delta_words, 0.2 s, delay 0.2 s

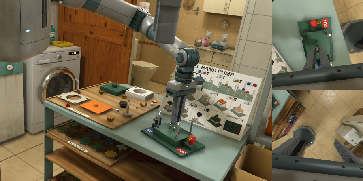R 44 33 395, 0 100 0, -5 0 -100, 128. L 213 435 966, 0 100 0, -77 0 -64, 14. Camera 530, 4 32 95, 99 -11 0

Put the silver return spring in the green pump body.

R right 0 tipaway 0 L down 6 away 1 close 2
